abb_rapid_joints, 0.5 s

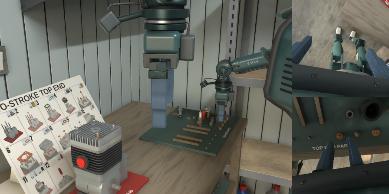R joints 107 119 -126 103 -104 73 -1, 196 -582 65, -1 0 -100, -17 -98 1, 26. L joints 137 47 -115 119 122 -85 64, 357 178 359, 0 0 -100, 0 -100 0, 110. Torso joints 486. Base. Camera 307 642 516, 16 -94 -29, -99 -17 0
T_ROB_R: MoveAbsJ [107.4,119.1,-125.9,103.2,-103.8,72.7,-0.9], vmax, fine, tool0;
T_ROB_R: g_MoveTo 26.3;
T_ROB_L: MoveAbsJ [136.7,46.5,-115.0,119.2,122.1,-85.4,64.4], vmax, fine, tool0;
T_ROB_L: g_MoveTo 110.0;
Set_torso [486.0];
Set_base [0.0,0.0,0.0];

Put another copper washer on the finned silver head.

T_ROB_R: MoveAbsJ [107.7,117.5,-130.4,101.3,-103.6,68.1,-1.1], vmax, fine, tool0;
T_ROB_L: MoveAbsJ [136.7,46.6,-115.0,119.2,122.1,-85.5,64.4], vmax, fine, tool0;
Set_base [-0.1,-0.1,0.0];
